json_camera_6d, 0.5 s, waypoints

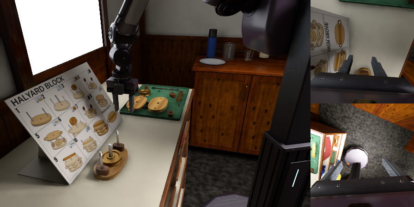R 558 -422 1202, 0 91 42, 98 -8 16, 110. L -123 20 881, 0 90 43, 97 11 -23, 51. Base. Camera 1371, 0 -91 -42
{"right": {"position": [0.558, -0.422, 1.202], "rotation": [-0.179, -0.415, 0.892, 0.984, -0.080, 0.160], "gripper": 0.110}, "left": {"position": [-0.123, 0.020, 0.881], "rotation": [0.252, -0.412, 0.875, 0.968, 0.106, -0.229], "gripper": 0.051}, "base": [0.000, 0.000, 0.000]}

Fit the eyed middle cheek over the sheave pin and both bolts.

{"right": {"position": [0.559, -0.422, 1.202], "rotation": [-0.179, -0.416, 0.892, 0.984, -0.078, 0.161], "gripper": 0.110}, "left": {"position": [-0.110, -0.015, 1.001], "rotation": [0.253, -0.411, 0.876, 0.968, 0.103, -0.231], "gripper": 0.102}, "base": [0.000, 0.000, 0.000]}
